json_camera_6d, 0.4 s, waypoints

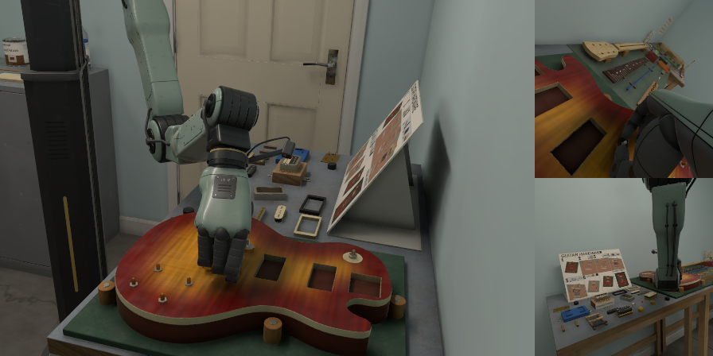R -55 150 759, -5 92 39, -4 39 -92, 5, tips 23 38 129, 24 71 131, 8 53 86, -14 49 77. Base. Camera 498, 5 -92 -39
{"arm": {"position": [-0.055, 0.150, 0.759], "rotation": [0.998, 0.064, -0.018, -0.042, 0.387, -0.921], "gripper": 0.005, "thumb": [0.023, 0.038, 0.129], "index": [0.024, 0.071, 0.131], "middle": [0.008, 0.053, 0.086], "ring": [-0.014, 0.049, 0.077]}, "base": [0.000, 0.000, 0.000]}

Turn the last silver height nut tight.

{"arm": {"position": [-0.053, 0.150, 0.760], "rotation": [0.998, 0.063, -0.018, -0.041, 0.387, -0.921], "gripper": 0.008, "thumb": [0.012, 0.037, 0.128], "index": [0.033, 0.073, 0.130], "middle": [0.008, 0.053, 0.085], "ring": [-0.014, 0.049, 0.078]}, "base": [0.000, 0.000, 0.001]}
